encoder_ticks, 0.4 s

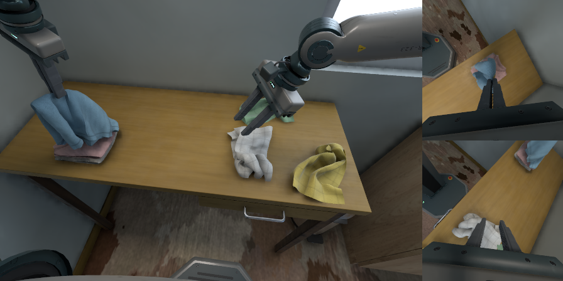R joints 107 35 -111 119 -77 49 -42, 516 -31 986, 0 42 -91, 87 45 21, 39. L joints 118 67 -104 120 -85 105 25, 488 440 1077, 2 24 -97, 42 88 22, 4. Torso joints 696. Base. Head 7 53. Camera 129 10 1413, 60 7 -80, 12 -99 0
3269,2441,790,3399,1171,2609,1569,39,3387,2812,861,3410,1082,3237,2338,4,696,0,0,2048,2127,2648

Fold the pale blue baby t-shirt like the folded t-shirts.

3269,2441,790,3399,1171,2609,1569,39,3387,2836,852,3395,1028,3268,2403,0,696,0,0,2048,2126,2647
